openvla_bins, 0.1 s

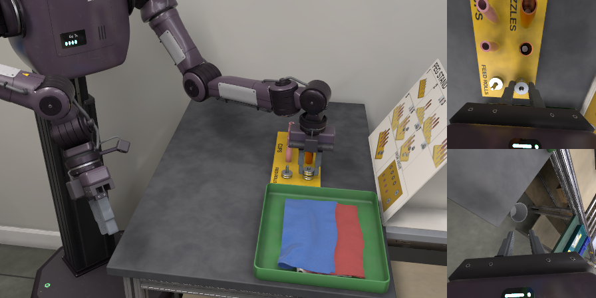R -231 158 1036, 33 94 7, 52 -12 -84, 31. L 223 53 1353, 1 86 51, 98 8 -16, 29. Base. Camera 1604, -1 -86 -51

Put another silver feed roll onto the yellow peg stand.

128 128 128 128 128 128 73 128 129 128 128 128 128 0 128 128 128
